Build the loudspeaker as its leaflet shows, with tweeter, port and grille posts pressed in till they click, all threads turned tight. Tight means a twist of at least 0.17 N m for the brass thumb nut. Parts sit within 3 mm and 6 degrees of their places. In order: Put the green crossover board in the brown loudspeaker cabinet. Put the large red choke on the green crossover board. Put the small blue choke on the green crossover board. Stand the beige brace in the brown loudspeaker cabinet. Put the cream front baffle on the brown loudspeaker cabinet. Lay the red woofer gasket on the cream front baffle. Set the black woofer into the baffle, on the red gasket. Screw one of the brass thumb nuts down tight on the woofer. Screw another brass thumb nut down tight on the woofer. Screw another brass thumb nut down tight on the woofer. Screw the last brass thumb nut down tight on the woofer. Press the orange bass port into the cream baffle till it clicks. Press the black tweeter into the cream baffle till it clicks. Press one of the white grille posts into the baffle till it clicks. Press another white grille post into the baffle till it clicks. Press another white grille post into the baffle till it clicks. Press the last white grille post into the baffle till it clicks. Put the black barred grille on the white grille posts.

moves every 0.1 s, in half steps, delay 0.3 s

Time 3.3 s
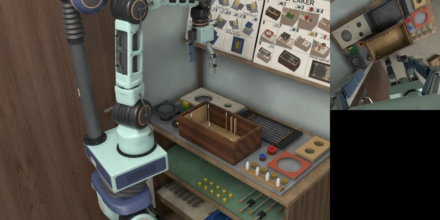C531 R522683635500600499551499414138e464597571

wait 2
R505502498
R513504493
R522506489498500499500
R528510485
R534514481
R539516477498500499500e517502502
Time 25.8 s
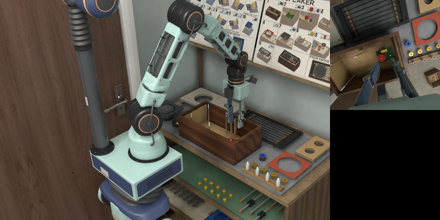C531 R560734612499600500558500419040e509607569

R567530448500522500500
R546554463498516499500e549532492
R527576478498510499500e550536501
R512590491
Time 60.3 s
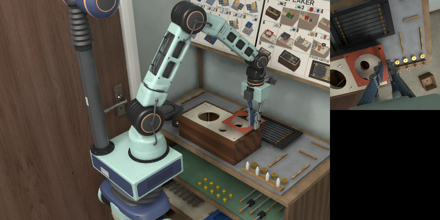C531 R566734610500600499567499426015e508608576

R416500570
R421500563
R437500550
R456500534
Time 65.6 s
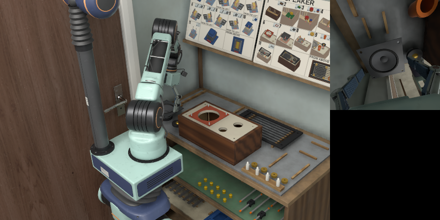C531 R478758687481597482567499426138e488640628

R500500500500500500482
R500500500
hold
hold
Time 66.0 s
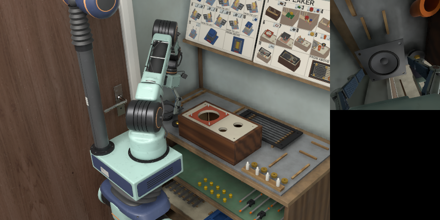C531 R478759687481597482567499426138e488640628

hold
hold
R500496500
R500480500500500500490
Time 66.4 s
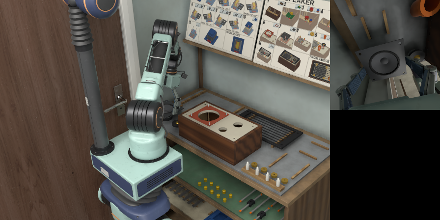C531 R478759687481597482567500426128e488640628

R500456500
R504424498
R510402493
R522398481
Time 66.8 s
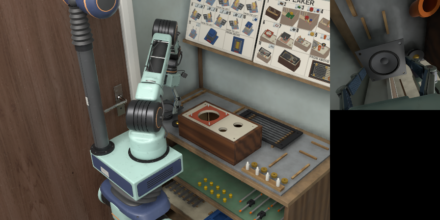C531 R478753687481597482567499426127e488638627

R534404468
R551424451
R563442440
R573464435
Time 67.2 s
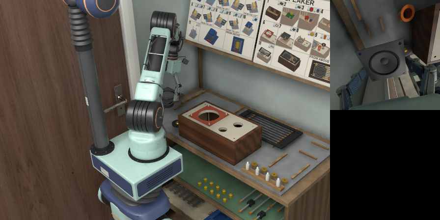C531 R484733682481597483567500426127e489627618

R578480431
R580492428
R579498430
R579498430
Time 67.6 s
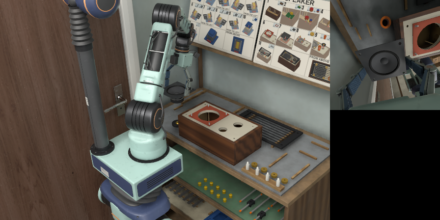C531 R500727668481597483567500426127e493617606

R579498427
R576498430
R571500434
R555498451
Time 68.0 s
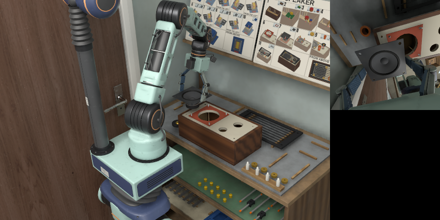C531 R515727654481597483567500426127e498613598

R536498467
R518496483
hold
R500496500
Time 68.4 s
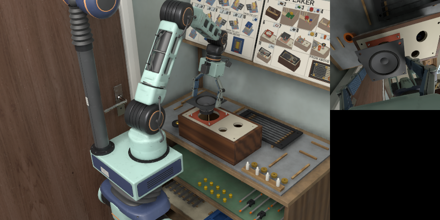C531 R527727643480596482567500426127e501612593

hold
R500500500
R500514500
R500528500
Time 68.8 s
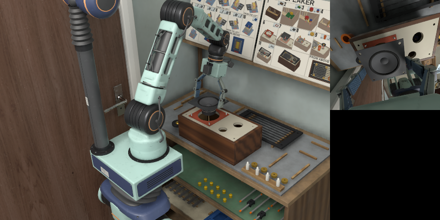C531 R528727642481596482567500426127e501612593

R500536500
R502538501
R502538501
R500536500499502502500
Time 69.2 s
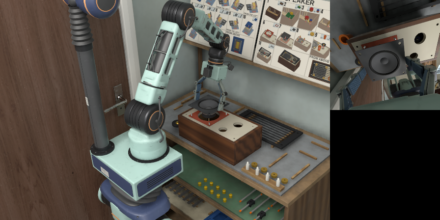C531 R528732642481596482567500426127e503614595

R500526500
R500516500
R500512500
R500514500
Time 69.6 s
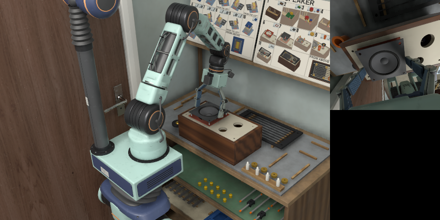C531 R528740643480596481566500425127e506617598

hold
R500500500
hold
hold
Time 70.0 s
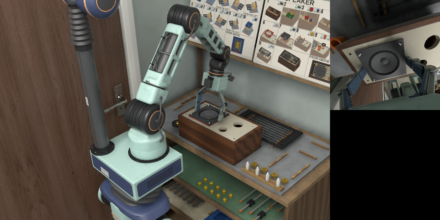C531 R528743643480596481566500425127e507619599

R500502500500500500510
hold
hold
hold
R500488497
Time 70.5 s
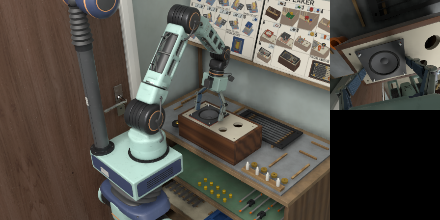C531 R528744643480596481566500425138e507619599

R501466498
R506452492501500498500
R515452477502500497500
R531464453504500495500
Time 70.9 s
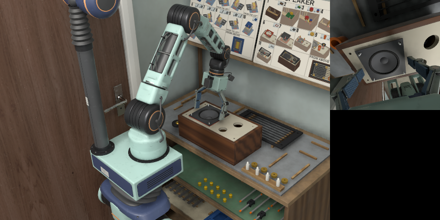C531 R528740642480596482566500425138e506617598

R548480431506500495500
R560490418508500493460
R567492410507500490460
R564492410507500490460
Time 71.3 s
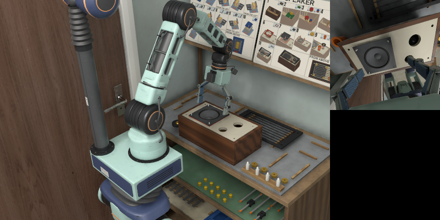C531 R536732631484598486566500425137e503611589

R563494407507500490460
R563494407507500490460
R565494409506500489460
R567502410506500489460
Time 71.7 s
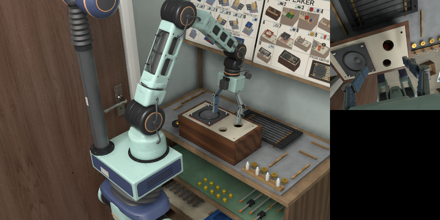C531 R549731614489599491567501425100e502606578

R564518410507500490466
R555542421506500492500
R543570437503500492500
R529590459502500494500
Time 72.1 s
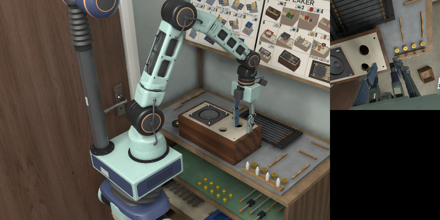C531 R562732595496600497567501425042e504605570

R515600481
R505592494
R500568500
R499538502
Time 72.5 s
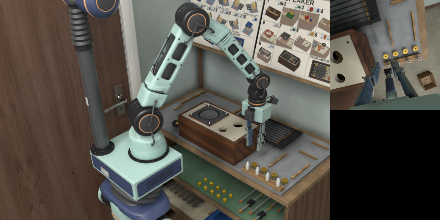C531 R569750585499600500567500425037e517612569

R499514502
hold
R500500500
hold
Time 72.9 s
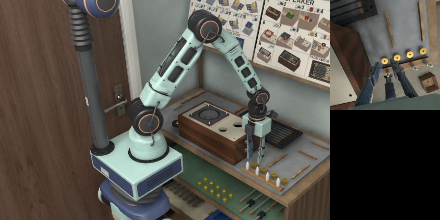C531 R569760585500600500567500425037e523617571

R500508500
R499522502
R499532502
R502534501
R500526500500500500482
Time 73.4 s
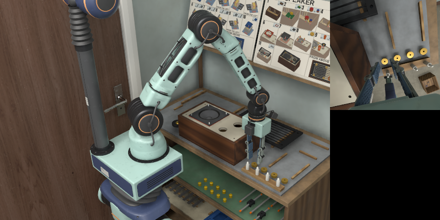C531 R569761585500600500567500425037e524618572

R500512500
hold
hold
hold
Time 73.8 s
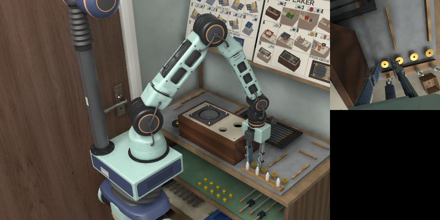C531 R569767585500600499567500425031e528621573

hold
R500488500500500500493
R500466500500500500504
R500436500
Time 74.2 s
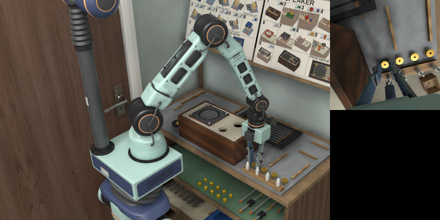C531 R569767585500600500567500425024e528621573

R500410500
R496394505500494500500
R490390510500486500500
R475406523499466502500
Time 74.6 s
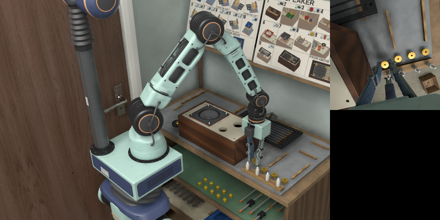C531 R569757585500600500567500425024e519614570

R456432542499440502500
R442462556499420502500
R433484564500410500500
R430498568502406501500
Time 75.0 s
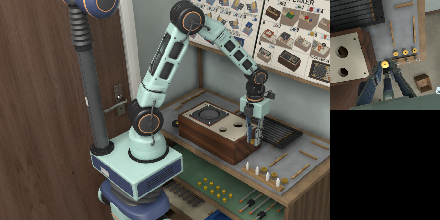C531 R565736589500600499579499439024e504605566

R428502568500404503500
R429502566500404503500
R429500566502404501500
R430500565502408501500
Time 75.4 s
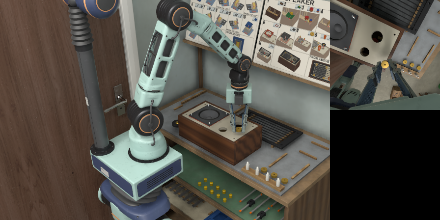C531 R551733602500600499600500502024e498602567

R433502564500410500500
R442502556502422501500
R456502542502442501500
R475500523502464501500
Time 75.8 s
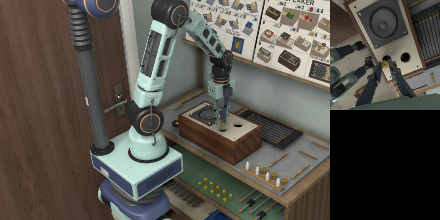C531 R536733616500600499575500567024e495602569

R490500510
hold
hold
hold
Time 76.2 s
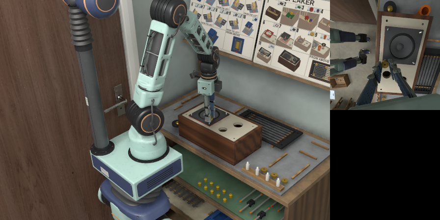C531 R527733624500600499544500590024e495602571

R501508498
R501516498
R502516501
R500512500
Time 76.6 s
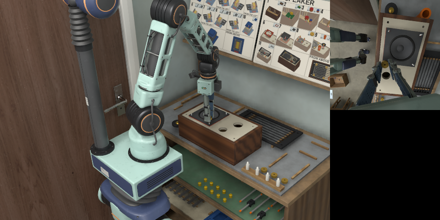C531 R527734624500600500544500590024e495602571

R500510500
R500510500500504500500
R500506500500530500500
R500502500500558500500
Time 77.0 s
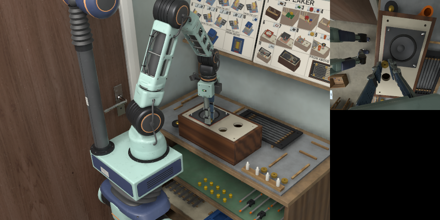C531 R528737624500600500544500590024e497603572

R500500500500584500500
R500500500500602500500
R500500500498608499500
R500500500498610499500
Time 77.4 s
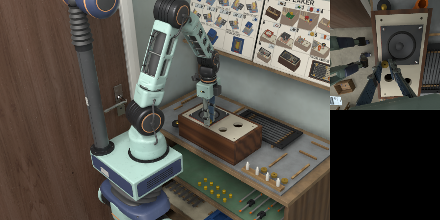C531 R527738624500600500575500566024e496603574

R502500501500610500500
R502500501500610500500
R502500501500608500500
R502500501500610500500
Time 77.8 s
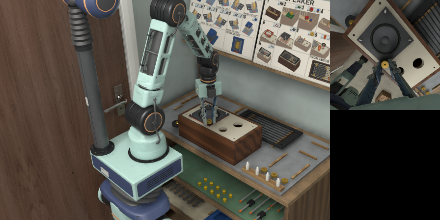C531 R527738624500600499600500501024e493603576

R502500501500612500500
R502500501500608500500
R502500501500608500500
R503500500498610499500
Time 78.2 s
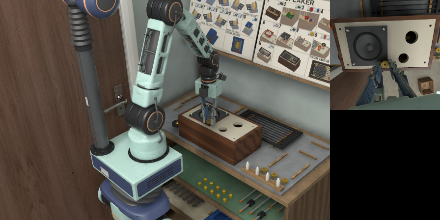C531 R527738624500600499569500427024e491603579

R503500500498610499500
R501500498500610500500
R501500498501610498500
R501500498498610499500
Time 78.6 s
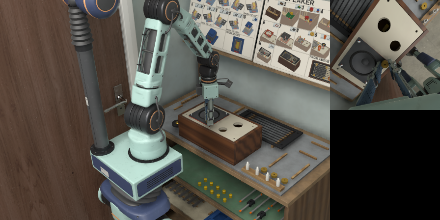C531 R527738624500600499494499400024e488603581

R501500498498612499500
R501500498500606500500
R501500498500594500500
R501500498498574499500
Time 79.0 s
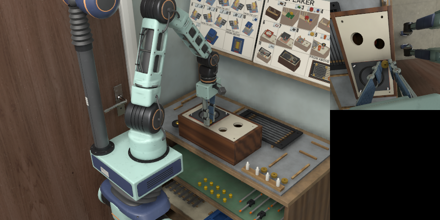C531 R527738624500600500423500436024e485603583

R501500498498542499500
hold
R501500498500502500500
hold
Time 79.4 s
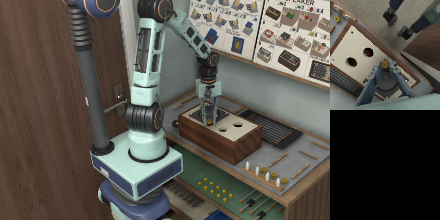C531 R527738624500600500400500494024e483603585

R501500498500500500510
R501500498500498500507
hold
hold
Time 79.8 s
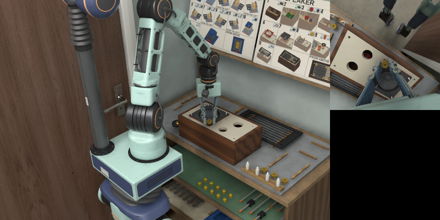C531 R528738624500600500400500497025e483603585

R499500502500496500500
R499500502500472500500
R500498500500442500500
R500498500500416500500
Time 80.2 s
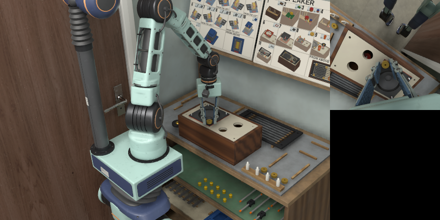C531 R528738624500600500400500496031e483603585

R498500499500400500500
R500500500500394500500
R500500500500392500500
R500500500500392500500
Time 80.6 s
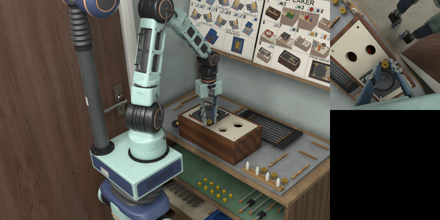C531 R528738624500600500418500442031e485603583

R500500500500392500500
R500500500500394500500
R500500500500394500500
R500500500500392500500
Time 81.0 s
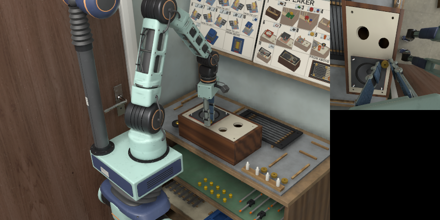C531 R528738624500600499476499403031e488603581

R500500500500394500500
R500500500500392500500
R500500500500390500500
R500500500500392500500
